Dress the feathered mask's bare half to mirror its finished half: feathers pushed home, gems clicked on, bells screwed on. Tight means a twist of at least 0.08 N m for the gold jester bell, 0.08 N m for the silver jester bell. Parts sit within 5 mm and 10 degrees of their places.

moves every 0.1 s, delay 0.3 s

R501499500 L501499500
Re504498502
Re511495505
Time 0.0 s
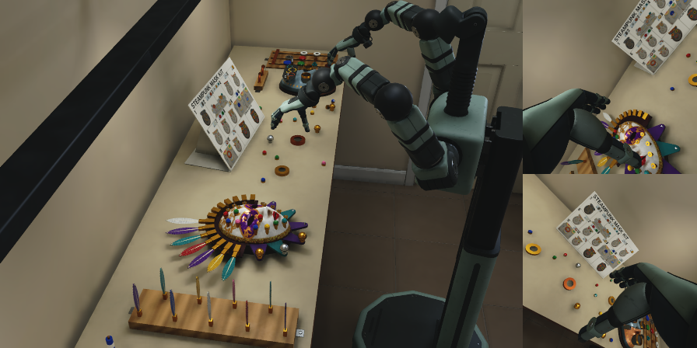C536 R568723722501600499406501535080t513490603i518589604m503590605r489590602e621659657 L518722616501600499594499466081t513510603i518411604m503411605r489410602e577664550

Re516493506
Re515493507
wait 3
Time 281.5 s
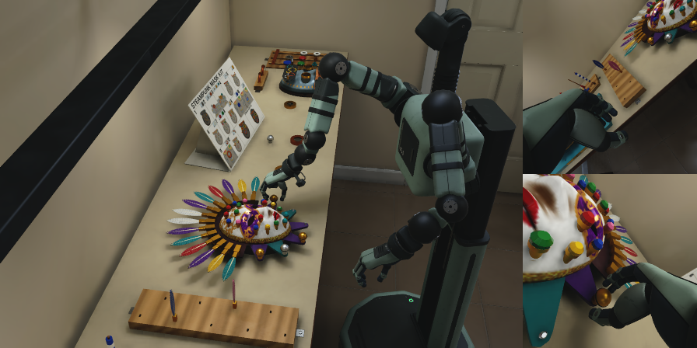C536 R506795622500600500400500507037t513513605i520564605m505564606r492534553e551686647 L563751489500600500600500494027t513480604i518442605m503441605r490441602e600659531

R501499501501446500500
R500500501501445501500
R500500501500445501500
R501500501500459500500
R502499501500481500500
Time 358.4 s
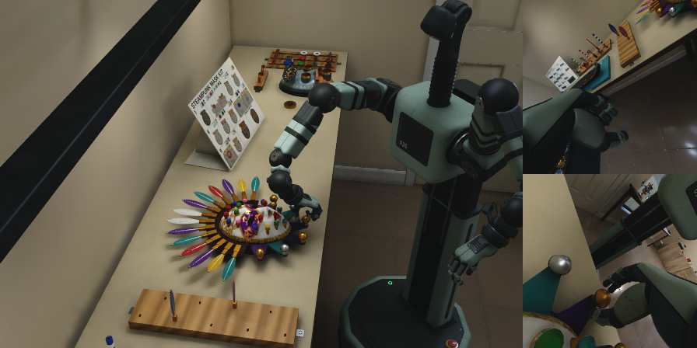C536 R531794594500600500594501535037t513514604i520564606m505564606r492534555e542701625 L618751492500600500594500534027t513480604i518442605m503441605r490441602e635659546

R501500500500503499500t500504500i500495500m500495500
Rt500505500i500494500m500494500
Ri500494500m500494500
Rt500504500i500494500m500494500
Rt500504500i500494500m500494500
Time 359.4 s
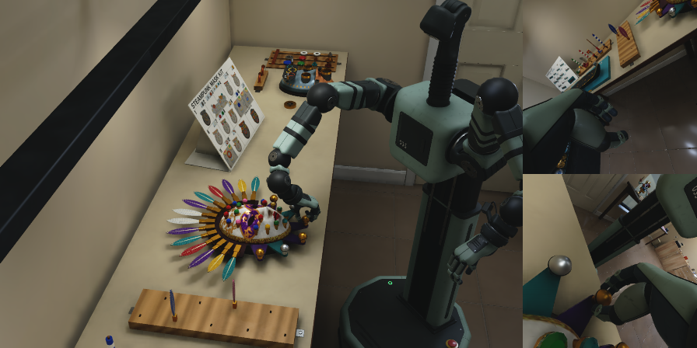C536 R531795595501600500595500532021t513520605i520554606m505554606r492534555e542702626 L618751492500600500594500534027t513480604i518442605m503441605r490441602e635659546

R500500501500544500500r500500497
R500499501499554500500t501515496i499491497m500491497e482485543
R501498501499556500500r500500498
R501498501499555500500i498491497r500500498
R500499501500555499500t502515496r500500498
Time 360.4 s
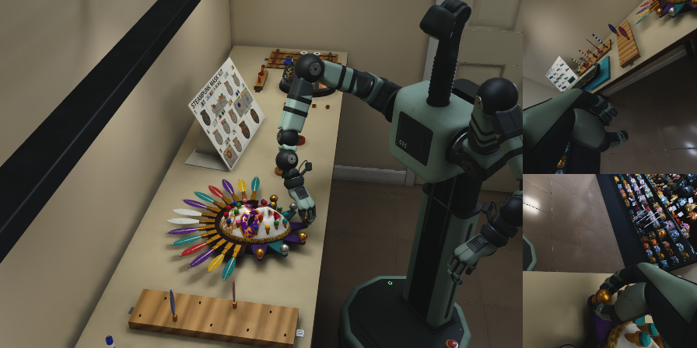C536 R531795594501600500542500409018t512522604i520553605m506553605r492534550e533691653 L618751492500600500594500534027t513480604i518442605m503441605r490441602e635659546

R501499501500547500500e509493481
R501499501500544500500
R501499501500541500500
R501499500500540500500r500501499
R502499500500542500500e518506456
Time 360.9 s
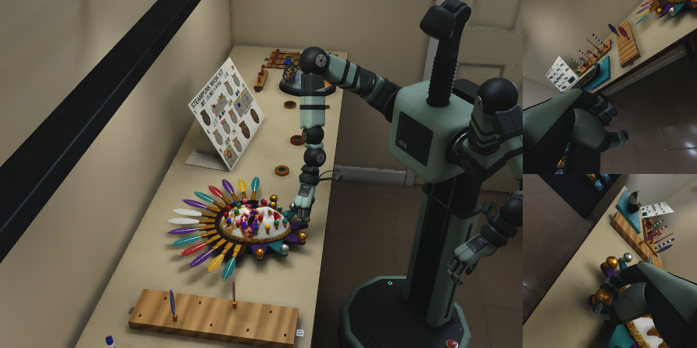C536 R531795595501600500451501413018t513523604i520553605m506553605r492535548e536685653 L618751492501600500594500534027t513480604i518442605m503441605r490441602e635659546

R502499501500545500500e513514461
R501499501500548500500
R501499501500552500500
R502499501500555500500
R502499501500557500500
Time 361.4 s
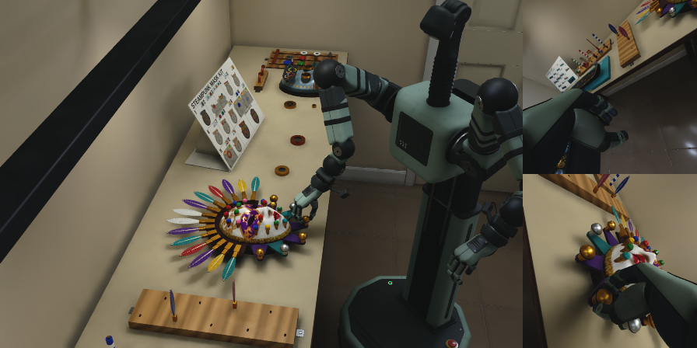C536 R530795595501600499404501472018t513523604i520553605m506553605r492536547e546686632 L618751492500600500594500534027t513480604i518442605m503441605r490441602e635659546

R501499501500557499500
R501499501500556499500
R502499501500556499500e510522481
R502499501500556500500e514520481
R502498501500547500500
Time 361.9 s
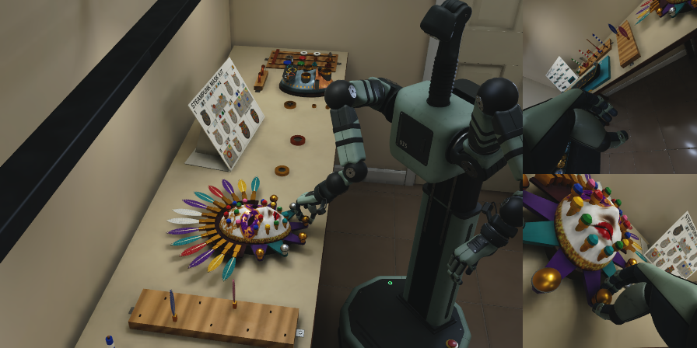C536 R530795595500600500426501567018t513522604i520553605m506553605r492536547e553695617 L618751492500600500594500534027t513480604i518442605m503441605r490441602e635659546

R501498501499526500500
hold
R501498501
hold
hold
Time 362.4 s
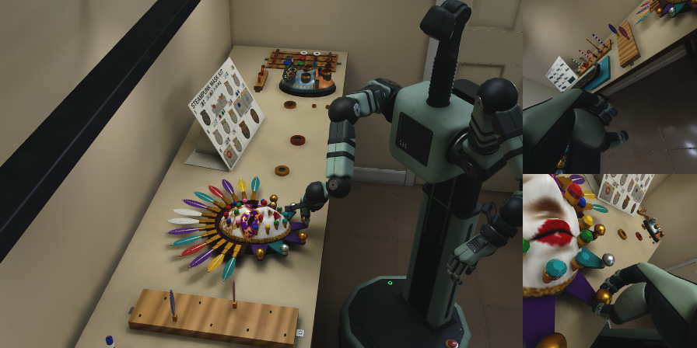C536 R531795595500600500492500600018t513522604i520553605m506553605r492536547e556705610 L618751492500600500594500534027t513480604i518442605m503441605r490441602e635659546

R501498501500498499500t503513497i498492498m499493498
R501498502500497499500t501506499i499497499m500497499
R501498502500498500500t499500500i501500500m501500500
R501499502500496500500t499499500i500501500m500501500
R500499502500477500500e506486501
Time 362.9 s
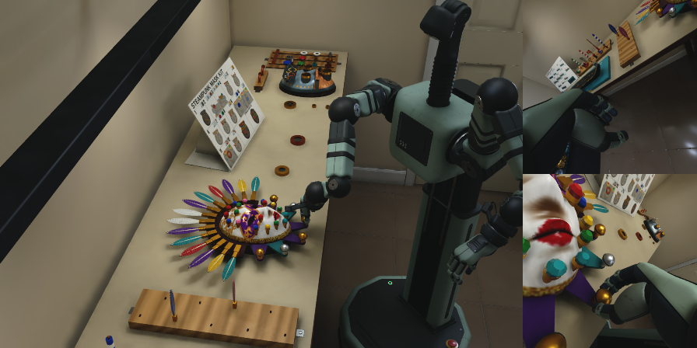C536 R531795595500600500491500600018t514522604i520554606m505553606r492536547e557705610 L618751492500600500594500534027t513480604i518442605m503441605r490441602e635659546

R500499502500456501500t500499500i499501500m500501500
R501499502500446501500t500498499i500502499m500502499e501474511
R501499501500445500500t499494499i500507499m500508499r500499502e490481517
R500499500500444500500t499493499i500509499m500510499r500499504
R499500500499444500500t499495500i500508500m500507500r500498506e487484522
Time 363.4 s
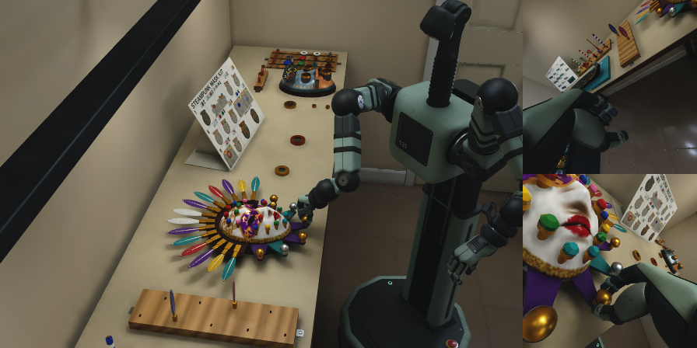C536 R531795595500600500449500586023t514520605i520556606m506555606r492536547e558699611 L618751492500600500594500534027t513480604i518442605m503441605r490441602e635659546

R500500501499445500500t500499500i500504500r500498505e479488529
R501499501499445501500r500499505
R500498501499448501500i500499500r500500503
R500499500500452501500e483486537
R499499500500455501500e488487534
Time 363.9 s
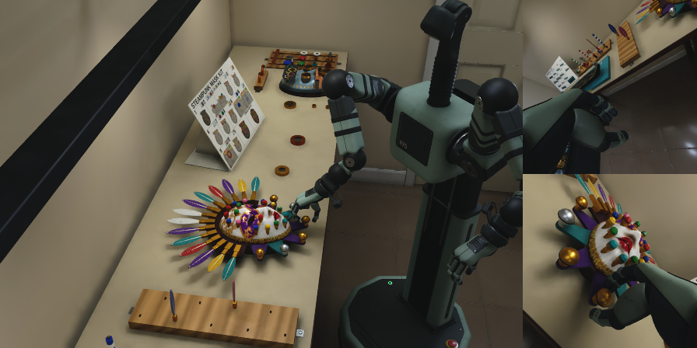C536 R531795595501600500400501500038t513514604i520565605m506564605r492533553e551690623 L618751492500600500594500534027t513480604i518442605m503441605r490441602e635659546

R500499501500458501500
R500499501500460500500
R499499501500458500500
R499499501499456500500
R500499501499453500500
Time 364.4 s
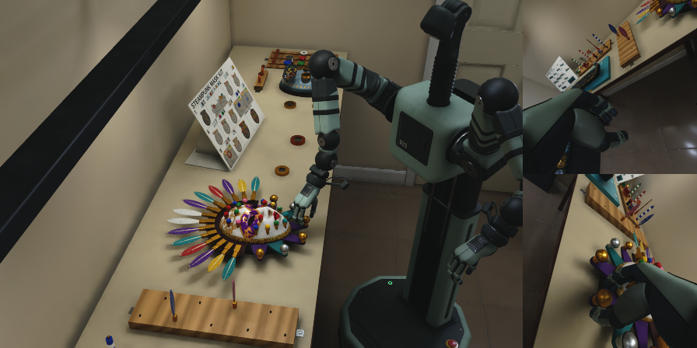C536 R531795595500600500433500426037t513515604i520564605m506564605r492534555e542683641 L618751492500600500594500534027t513480604i518442605m503441605r490441602e635659546

R501500500500448501500
R501499500500445501500
R501499500500444501500
R501500501500444501500
R502500502500444500500
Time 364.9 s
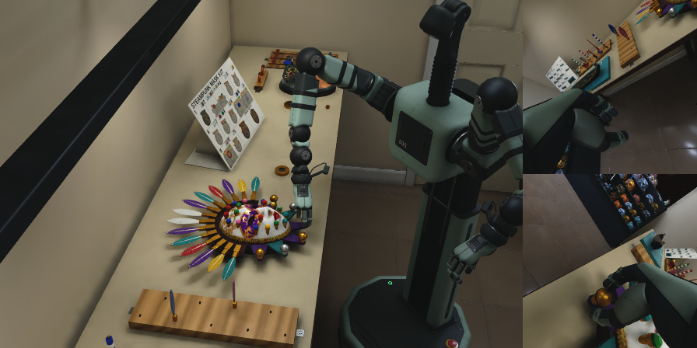C536 R531795594500600500513500401037t513515604i520564605m506564605r492534555e534688657 L618751493500600500594500534027t513480604i518442605m503441605r490441602e635659545

R502500502501444500500
R502500502501443500500
R502499502501444500500
R502499502500445500500
R501499501500453501500
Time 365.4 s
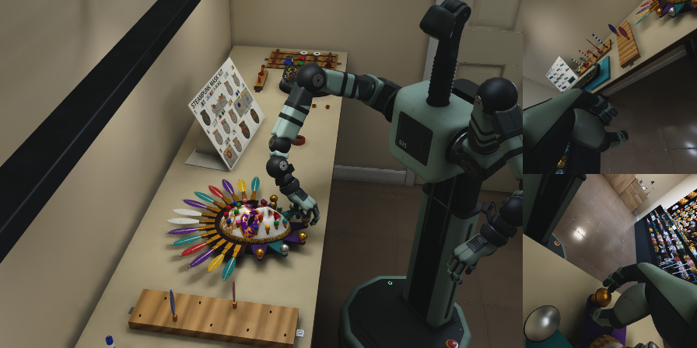C536 R530795594500600499592500461037t513515604i520564605m506564605r492534555e534695644 L618751493501600500594500534027t513480604i518442605m503441605r490441602e635659546

R501499501500474500500
R501499502501492500500
hold
hold
hold
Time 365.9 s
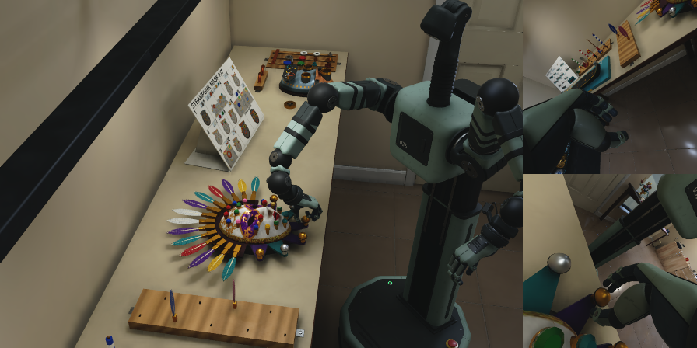C536 R531794594501600500594500534037t513515604i520564605m506564605r492534555e542702626 L618751492500600500594500534027t513480604i518442605m503441605r490441602e635659546

R501500501499502500500m500499500
R501500502499503500500t500504500i500496500m500496500
R501500502m500495500
Ri500496500m500495500
Rt500503500i500496500m500495500
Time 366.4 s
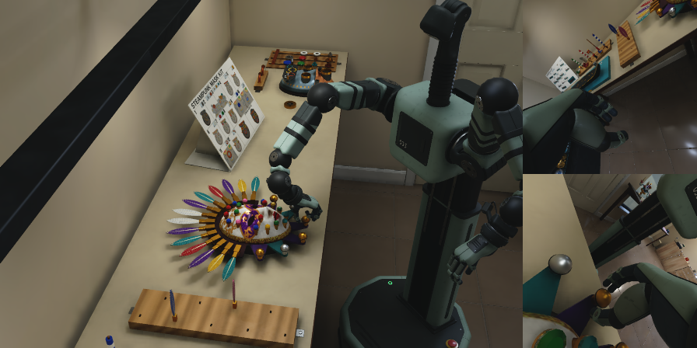C536 R531795594500600500594500533036t513515604i520564605m506564605r492534555e542702626 L618751492500600500594500534027t513480604i518442605m503441605r490441602e635659546

Rt500503500i500496500m500495500
Ri500496500m500495500
Rt499503500i500496500m500495500
Rt499498500i500496500m500499500
R501499502500504501500i500496500
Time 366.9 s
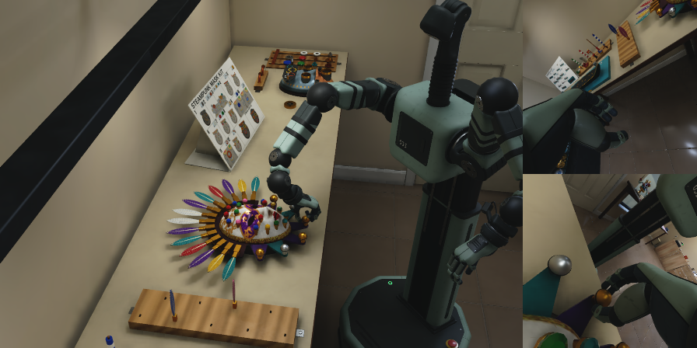C536 R531795595500600499595500532024t513519604i520557605m506556605r492534555e542702626 L618751492500600500594500534027t513480604i518442605m503441605r490441602e635659546

R500500502499523500500t500501500i500501500m500498499
R500500501499543500500t501511498i499497499m499494498r500500499
R499499501499554499500t501518496i498494498m499491497r500500497
R500499501499556499500t501511498i499496499m499494498e485486545
R500498501499556499500t501511497i499494498m500493497
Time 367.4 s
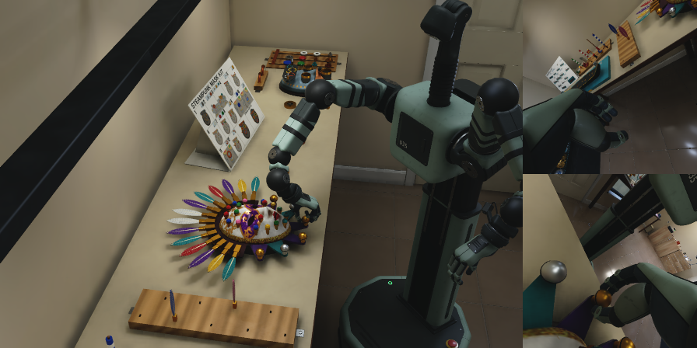C536 R531795594500600499600500510023t513519604i520554605m506554605r492534555e540701629 L618751492500600500594500534027t513480604i518442605m503441605r490441602e635659546

R501498501500556499500t501512497i499493498m500492497r500500498
R500498501500556499500t502515496i499492498m500490496r500500498
R500498501499556500500t502517494i499491497m500489495r500500498
R500498501499556500500t503520494i499490497m500488495r500500498
R500498501499555500500t502521493i498489496r500501498
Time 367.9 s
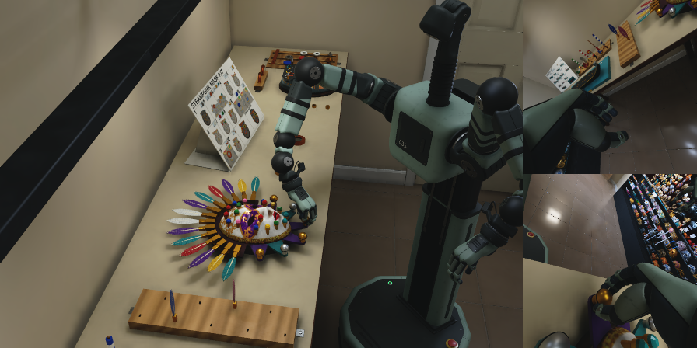C536 R531795594500600500559500420019t512522604i520554605m505553605r492534552e533693650 L618751493500600500594500534027t513480604i518442605m503441605r490441602e635659546

R501498501499551500500r500501498
R501498501500547500500r500501498e509492481
R501498501500544499500
R501498501500541500500
R501498501500540500500e521497453
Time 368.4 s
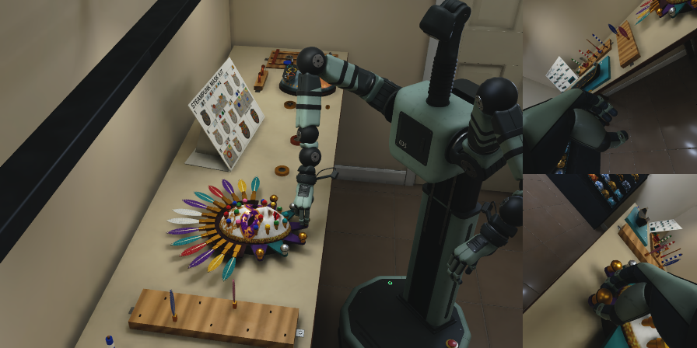C536 R531795595500600499466499406018t512523604i520554605m506553605r492535549e535687656 L618751492501600500594500534027t513480604i518442605m503441605r490441602e635659546

R501498501500541500500t503520493m498487494r500501499e518505456
R501498501500543500500
R501498501500546500500
R501498501500551500500
R501498502500555500500
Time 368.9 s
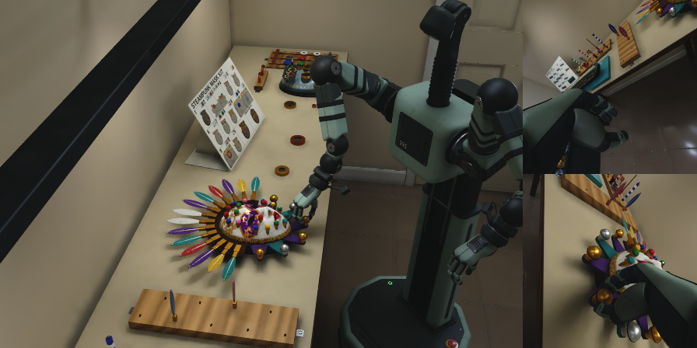C536 R530795595501600499410500456018t512523604i520554605m505553605r492535547e544685637 L618751492500600500594500534027t513480604i518442605m503441605r490441602e635659546

R501498502500556500500e508522477
R501498502499556500500
R501498502499556499500
R501498503500556499500e508521482
R502498503500556499500e512518482
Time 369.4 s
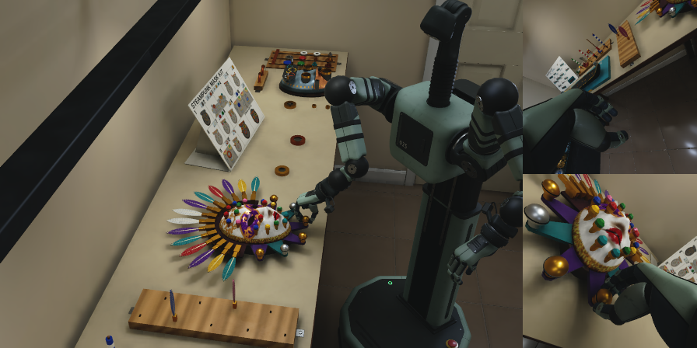C536 R530795595500600500413500549017t513523604i519554605m504552605r492536547e553693619 L618751492500600500594500534027t513480604i518442605m503441605r490441602e635659546

R502498502500549500500t501521493i499490497m501490496e509517487
R501497502499528500500
R501497502
R501498502
R501498502500500500500
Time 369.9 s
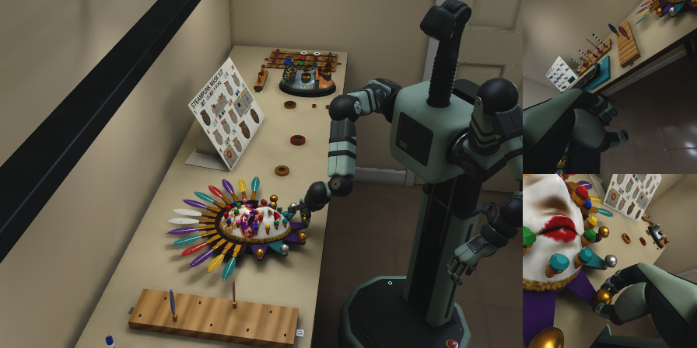C536 R531795595499600500489500599017t513523604i519553605m505552605r492536547e557704611 L618751492500600500594500534027t513480604i518442605m503441605r490441602e635659546

hold
hold
hold
hold
R501497503
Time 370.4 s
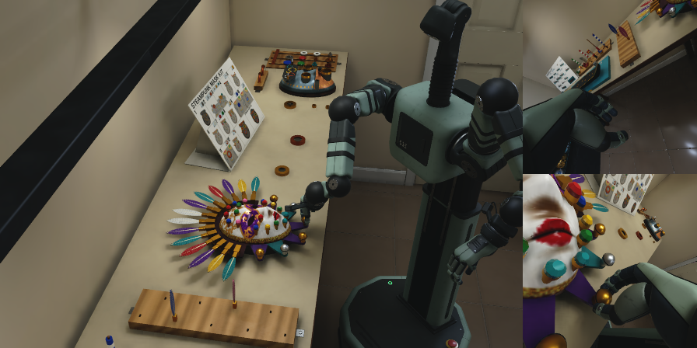C536 R531795595500600499492501600018t513522604i520553605m506552605r492536547e557704611 L618751492500600500594500534027t513480604i518442605m503441605r490441602e635659546

R501496503
hold
R501496503500500500500
hold
Rt500520493i499491497m499490495
R500496502500499500500t500510498i499496499m499495498
R500496502500498500500t501500500i499500500m501500500
Rt500499500i500501500m500501500
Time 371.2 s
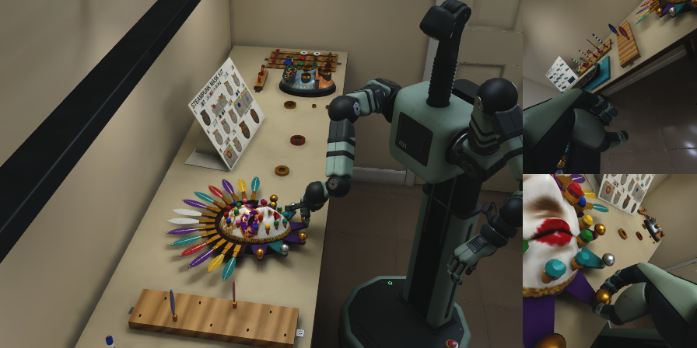C536 R531795595500600499492501600018t513522604i520553605m506552605r492536547e556704611 L618751492500600500594500534027t513480604i518442605m503441605r490441602e635659546

R501497501
R500498501499485500500t500500499i500501500m500501500
R500499501500463501500i500501500
R501500502500449501500t500496500i500505500m500505499r500500501e504476508
R502500502500444500500t500493500i500509500m500511499r500499504e495480514
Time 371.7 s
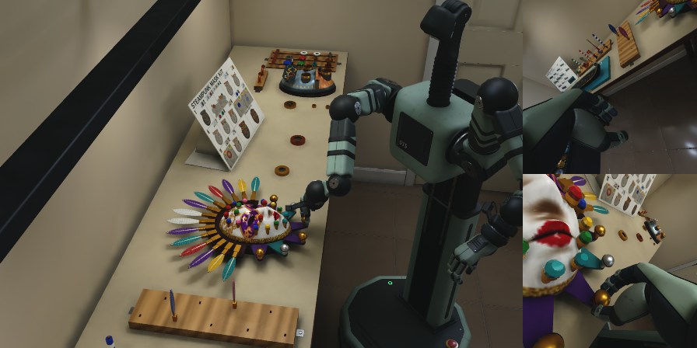C536 R531794595500600500488500599023t513519605i520555605m505554606r492536547e557704611 L618751492500600500594500534027t513480604i518442605m503441605r490441602e635659546

R501499501500444500500r500498506e492481517
R500499500500444501500t500497500m500506500r500498506e492481518
R500500501500444501500t500501500m500501500r500499505e484486524
R500500501500444501500
R500499500499447501500r500500502
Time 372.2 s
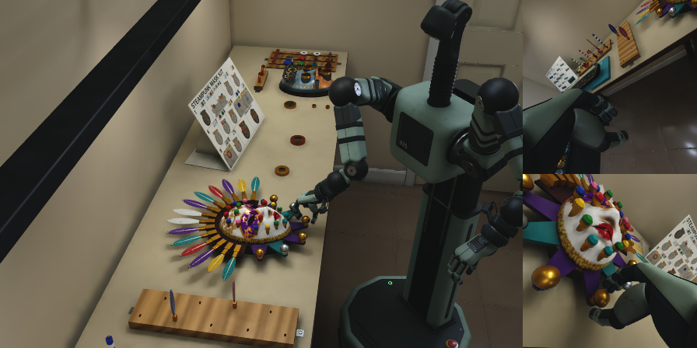C536 R531794595500600500412500547038t513513604i520563605m506564605r492534551e556693616 L618751492500600500594500534027t513480604i518442605m503441605r490441602e635659546

R500499501499452501500e484485534
R500499501500455501500e491484531
R500499501500457501500e495486527
R500498500500459500500e489493531
R499498500500458500500
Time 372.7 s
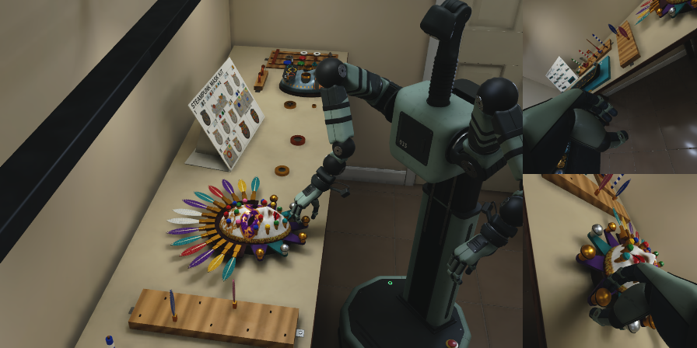C536 R531795595500600499411500455037t513515604i520564605m506564605r492534555e547685631 L618751493500600500594500534027t513480604i518442605m503441605r490441602e635659546

R499499501500456501500
R499500501500453501500
R500500501500449501500
R501499501500448500500
R501499501500464500500
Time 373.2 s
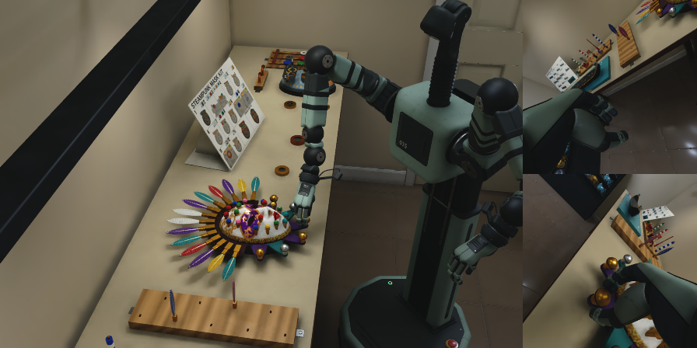C536 R531794595500600500469500405037t513515604i520564605m506564605r492534555e540682648 L618751493500600500594500534027t513480604i518442605m503441605r490441602e635659546

R501499501500485500500
hold
hold
hold
hold
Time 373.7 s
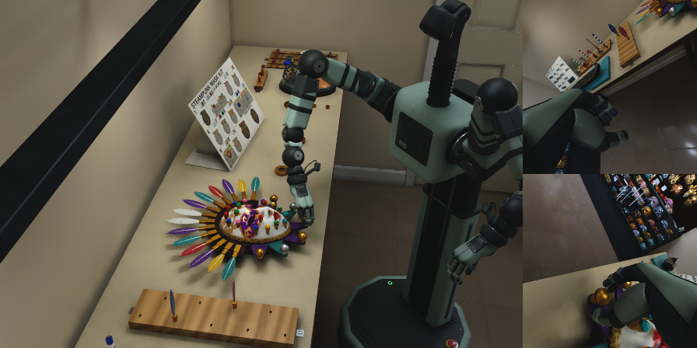C536 R530794595500600500529500404037t513515604i520564605m506564605r492534555e536687652 L618751492500600500594500534027t513480604i518442605m503441605r490441602e635659546

R500501500
R500502499
hold
hold
hold
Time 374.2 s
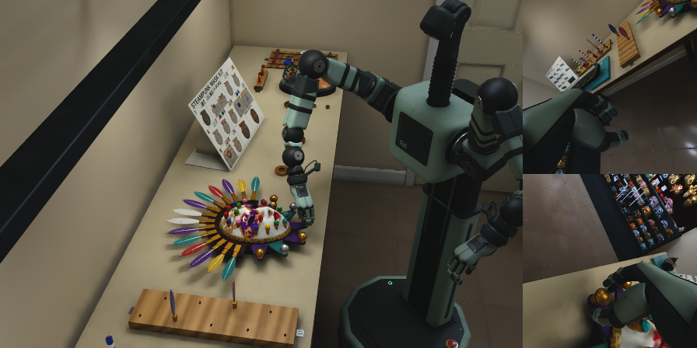C536 R530794595500600500529500404037t513515604i520564605m506564605r492534555e536687652 L618751492500600500594500534027t513480604i518442605m503441605r490441602e635659546

R502500502500501501500t500502500i500498500m500498500
R502500502500502501500t500505500i500495500m500495500
hold
R501499501i500495500m500495500
Rt499504500i500495500m500495500
Ri500495500m500495500
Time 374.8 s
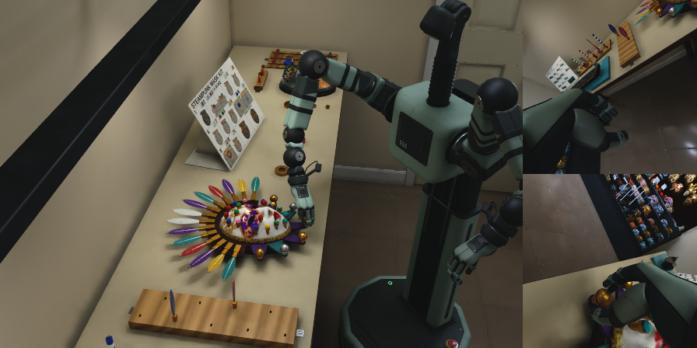C536 R531795595499600500527500404034t513516604i520563605m506563605r492534555e536687651 L618751493500600500594500534027t513480604i518442605m503441605r490441602e635659546

Rt500503500i500495500m500495500
Rt500499500i500495500m499500500
Rt500504499i500498499m500498499
R500500501500504500500t501514496i499494498m499494497r500500498
R500500501500524500500t502522494i498491497m500490496
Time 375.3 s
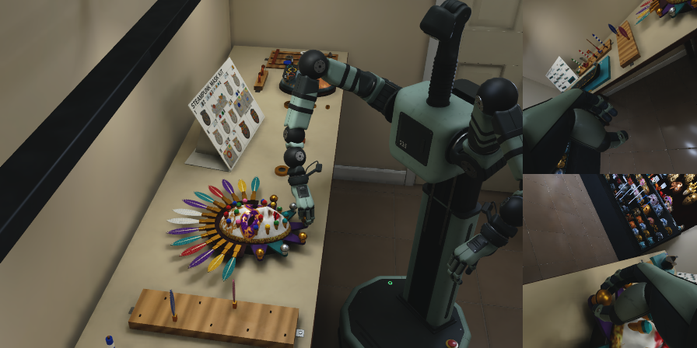C536 R531795594499600500527500404022t513521604i520555606m506556606r492534555e536687651 L618751492500600500594500534027t513480604i518442605m503441605r490441602e635659546

R500499501499546499500t502516496i499493498m500492497r500500497
R500498501499553499500t501516496i499492498
R501499501499551500500t501517495i499491497m499491497r500500498e512491480
R501499501499546500500t502519493i498489496m499489496r500500498e513495474
R501499501499541500500t502520493r500500498
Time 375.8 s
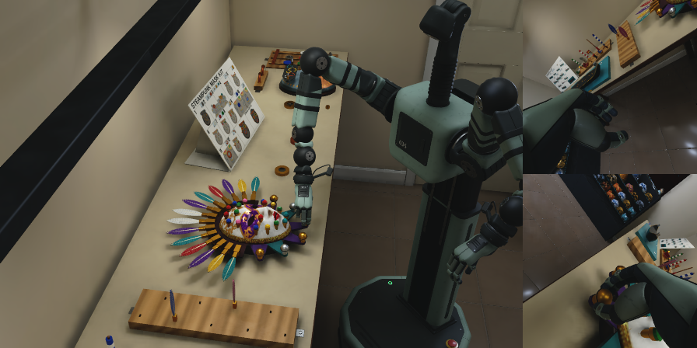C536 R531795595500600500483500401019t513523604i520554605m506555605r492534553e537685652 L618751493500600500594500534027t513480604i518442605m503441605r490441602e635659546

R500498501499535500500t503521492i498489496m500488495r500500498
R500498501500527500500r500500498
R500498501500523500500r500501498
R500498502499522500500r500501498
R500498502499522500500
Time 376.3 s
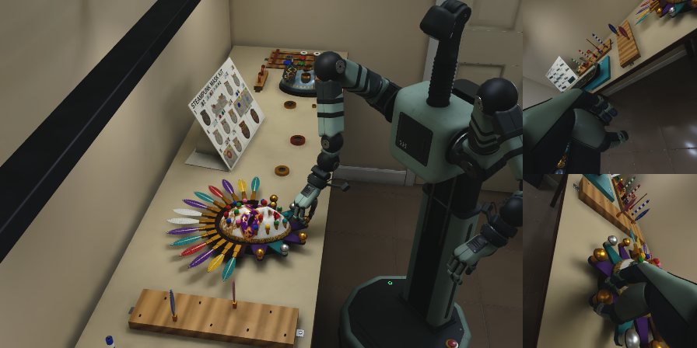C536 R531795595500600500421499439018t512524604i520554605m505555605r492534550e547682636 L618751492501600500594500534027t513480604i518442605m503441605r490441602e635659546

R501498502500521500500
R501498502500521500500r500501499e503508489
R501498502499521500500e495510495
R501498502499521499500
R501499502500521499500e496511495
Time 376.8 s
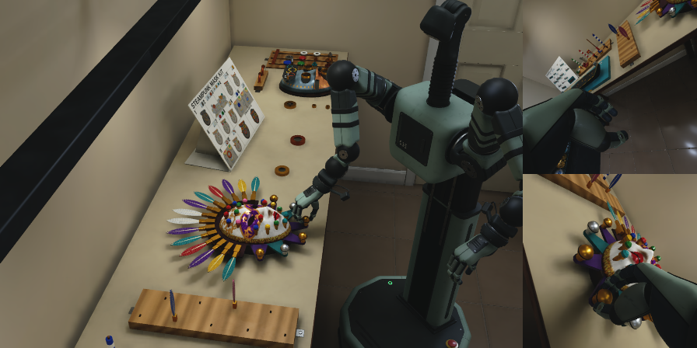C536 R531795595499600500403499474018t513524604i520554605m505555605r492535548e555683624 L618751492500600500594500534027t513480604i518442605m503441605r490441602e635659546

R501498502500521500500e494513496
R501498502500521500500
R501499502500521500500
R501498502500521500500
R501498502500521500500
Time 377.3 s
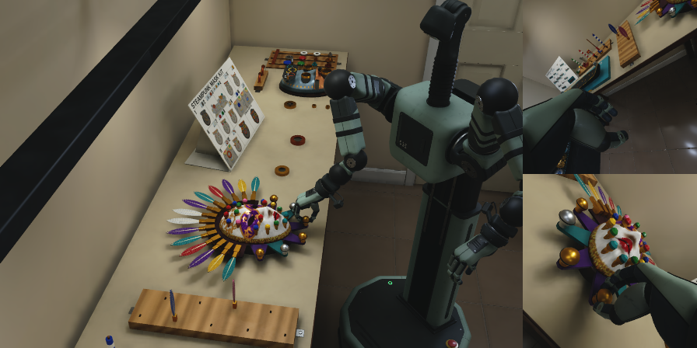C536 R531795595499600499401500513018t513524604i520554605m505555605r492536547e553689621 L618751492500600500594500534027t513480604i518442605m503441605r490441602e635659546

R501498502499521500500
R501498502499521500500
R501499503500521499500
R501498503500521499500
R501498503500521500500
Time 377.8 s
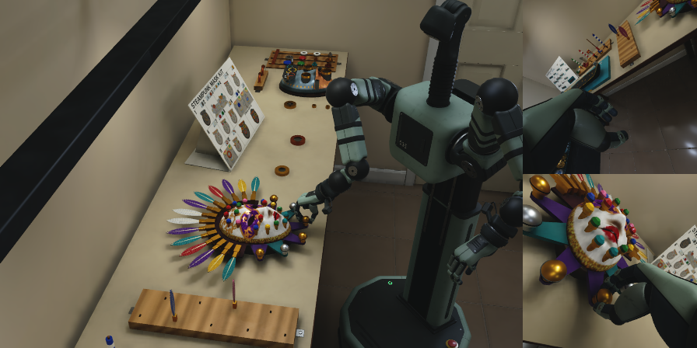C536 R531795595499600499414500550018t513524604i520554605m506555605r492536547e554693617 L618751492500600500594500534027t513480604i518442605m503441605r490441602e635659546

R501498503500517500500
R501498503500511500500
R501498503500508500500
R501498503500507500500
R501498503500507500500
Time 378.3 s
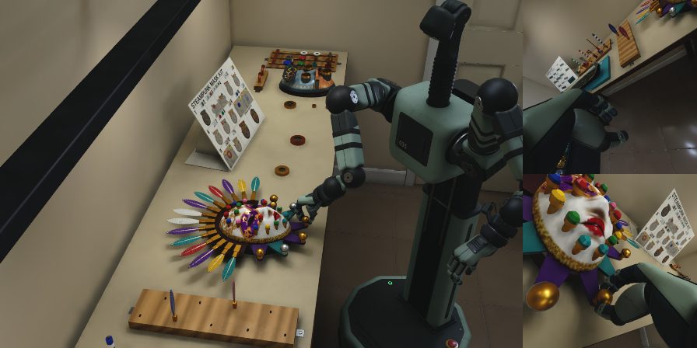C536 R530795594500600500436500577018t510524604i521554605m506555605r492536547e555698615 L618751492500600500594500534027t513480604i518442605m503441605r490441602e635659546

R501498503499507500500t507521493r500501500
R501498503499507500500
R501499502500497500500
hold
hold
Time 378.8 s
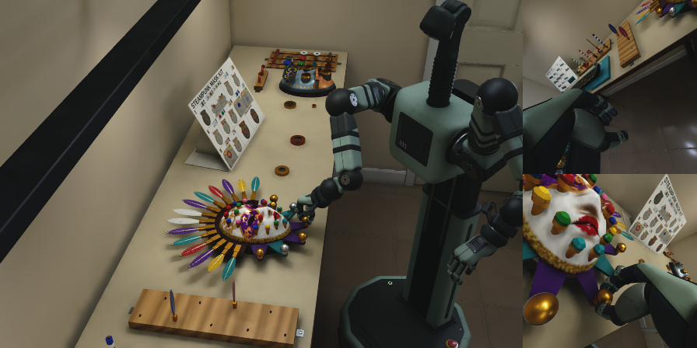C536 R530795594499600499446500584018t510524604i521553605m506555605r492536547e554700614 L618751492500600500594500534027t513480604i518442605m503441605r490441602e635659546

hold
hold
R501499502500499500500t504511497i498494498m499494498
R501499502500498500500t500499500i500500501m500499500
Ri500501500m500501500
hold
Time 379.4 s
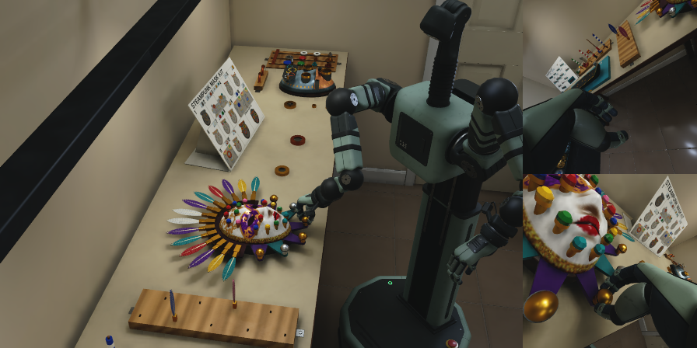C536 R530795595499600500443500582018t511524604i521553605m506555605r492537547e555700614 L618751492500600500594500534027t513480604i518442605m503441605r490441602e635659546

Rt500500499i500501500m500501500
Rt500499500i500501500m500501500
Rt500496500i500505500m500505500
Rt501492501i500508500m500508500r500499504
Rt501494501i499507500
Rt501496500m500504500r500499504
R500498501t501500500i499501500m499500500r500499504
